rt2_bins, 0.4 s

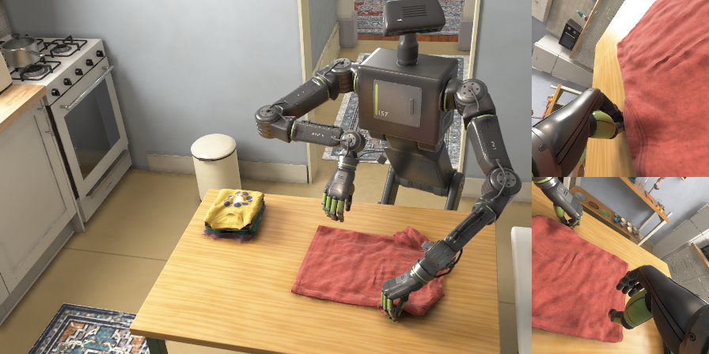R 430 -30 142, 0 0 -100, 100 1 0, 40, tips 15 19 124, 21 74 125, 4 75 125, -12 75 122, -28 77 109. L 633 222 16, 23 4 -97, -44 90 -7, 0, tips 13 -39 125, 20 -50 125, 5 -48 126, -13 -47 122, -27 -49 109. Base. Camera 1804 674 1352, -67 -48 -56, -53 84 -9

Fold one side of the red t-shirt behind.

0 128 128 128 128 128 128 148 128 128 128 128 128 128 128 128 128 128 128 128 128 128 128 130 129 130 130 126 128 253 128 128 128 128 128 128 128 128 128 128 128 128 128 128 128 128 128 128
